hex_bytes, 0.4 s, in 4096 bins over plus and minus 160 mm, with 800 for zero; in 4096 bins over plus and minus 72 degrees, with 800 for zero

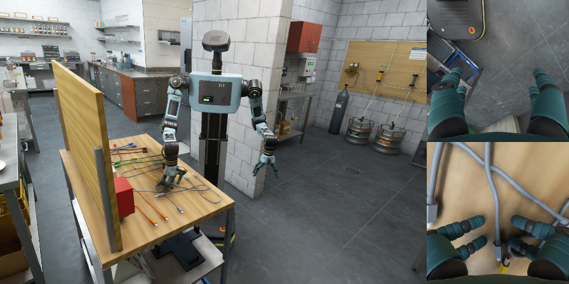R -177 695 1020, 1 100 -1, -46 0 -89, 35, tips 19 -25 111, 19 26 111, -19 23 109, -19 -25 110. L 353 706 1217, 0 100 0, 100 0 -6, 112, tips 19 66 131, 19 -66 131, -19 -66 131, -19 66 131. Base. Camera 1540, 2 39 92, 100 -5 0

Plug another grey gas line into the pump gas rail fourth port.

80D7FF7F7806806802AB48008008008007ED80480080F805800800800800800800800800800000800800800800800800800800800800800800800800800
